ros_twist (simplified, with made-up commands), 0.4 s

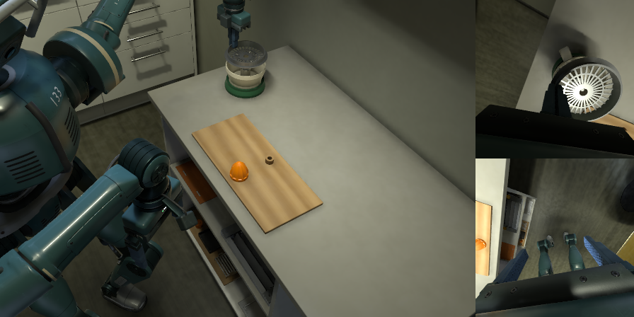R 415 -42 243, 0 0 -100, 0 -100 0, 110. L 170 747 144, 0 0 -100, 94 -34 0, 3. Base. Camera 722 -364 933, -29 61 -74, 89 45 2

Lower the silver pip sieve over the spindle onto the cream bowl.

right_twist: {linear: {x: 0.000, y: 0.000, z: 0.000}, angular: {x: 0.00, y: 0.00, z: 0.00}}
right_gripper: {position: 0.110}
left_twist: {linear: {x: 0.000, y: -0.002, z: -0.010}, angular: {x: -0.02, y: -0.02, z: 0.00}}
left_gripper: {position: 0.000}
cmd_vel: {linear: {x: 0.000, y: 0.000}, angular: {z: 0.000}}
